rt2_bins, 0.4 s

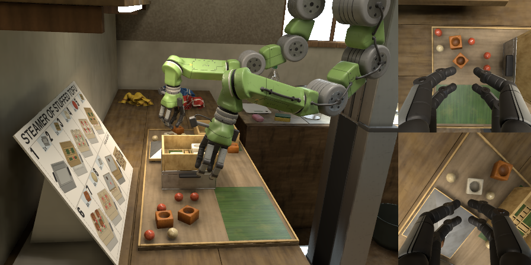R 586 -240 889, 2 -18 -98, -78 -62 10, 12, tips 18 -14 146, 18 14 146, -18 15 146, -18 -14 146. L 513 318 942, 29 0 -96, -1 -100 0, 31, tips 18 23 146, 18 -24 146, -18 -23 147, -18 23 147. Base. Camera 643 1201 1369, -11 -93 -34, -99 11 4

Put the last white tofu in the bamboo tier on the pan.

0 133 102 108 130 131 109 230 128 128 128 128 128 128 128 128 128 128 128 128 128 128 128 128 128 128 192 128 128 128 128 128 128 128 128 128 128 128 128 128 128 128
